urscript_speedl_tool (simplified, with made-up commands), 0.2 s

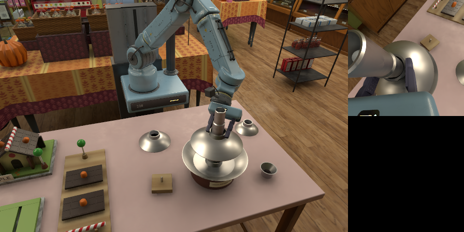R 116 480 593, -39 57 -72, -88 0 47, 51. Base. Camera 676, 0 59 81, 100 0 0

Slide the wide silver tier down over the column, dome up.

speedl(in_tool([-0.103, -0.001, 0.073, 0.00, 0.00, 0.00]), a=5)
rq_move(108)
set_base([0.000, 0.000, 0.00])
